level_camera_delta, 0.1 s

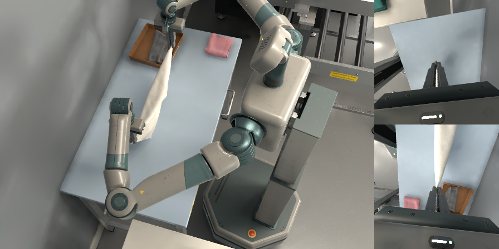R -130 1478 1228, 0 100 0, -96 0 29, 6. L -282 1479 730, 0 100 0, -96 0 29, 6. Base. Camera 2609, -3 88 47, 100 4 0

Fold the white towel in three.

R510510497500500500501 L510510498500500500501 B500500500
